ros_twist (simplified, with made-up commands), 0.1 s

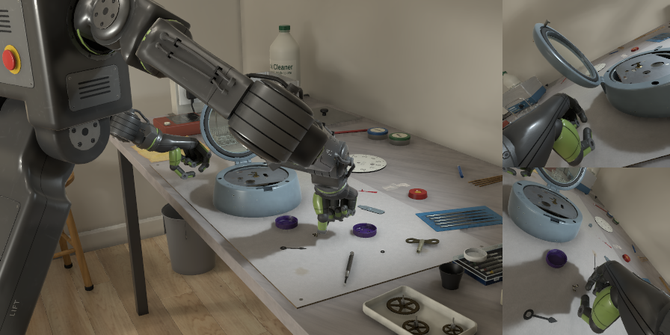R 350 -382 17, 0 6 -100, 94 35 2, 1, tips 18 35 107, 18 59 107, 6 43 74, -10 40 66, -21 39 60. L 433 42 26, 22 -29 -93, -91 29 -31, 3, tips 17 -34 107, 18 -60 107, 6 -43 74, -10 -40 66, -21 -39 59. Base. Camera -620 -997 554, 73 60 -33, 62 -78 -4

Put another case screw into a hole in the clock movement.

right_twist: {linear: {x: -0.004, y: 0.007, z: 0.000}, angular: {x: 0.13, y: 0.08, z: 0.70}}
right_gripper: {position: 0.001}
right_thumb: {thumb_x: 0.000, thumb_y: 0.000, thumb_z: 0.000}
right_index: {index_x: 0.000, index_y: 0.000, index_z: 0.000}
right_middle: {middle_x: 0.000, middle_y: 0.000, middle_z: 0.000}
right_ring: {ring_x: 0.000, ring_y: 0.000, ring_z: 0.000}
right_little: {little_x: 0.000, little_y: 0.000, little_z: 0.000}
left_twist: {linear: {x: 0.000, y: 0.000, z: 0.000}, angular: {x: 0.00, y: 0.00, z: 0.00}}
left_gripper: {position: 0.003}
left_thumb: {thumb_x: 0.000, thumb_y: 0.000, thumb_z: 0.000}
left_index: {index_x: 0.000, index_y: 0.000, index_z: 0.000}
left_middle: {middle_x: 0.000, middle_y: 0.000, middle_z: 0.000}
left_ring: {ring_x: 0.000, ring_y: 0.000, ring_z: 0.000}
left_little: {little_x: 0.000, little_y: 0.000, little_z: 0.000}
cmd_vel: {linear: {x: 0.000, y: 0.000}, angular: {z: 0.00}}
